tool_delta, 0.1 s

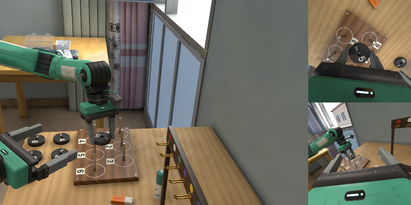R -190 379 532, 59 7 80, 80 9 -60, 110. L -127 539 798, 11 98 -17, -83 0 -55, 59. Camera 1452, 3 45 89, 100 -7 0

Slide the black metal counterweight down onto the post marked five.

R500500500500500500500 L479504478500500498490
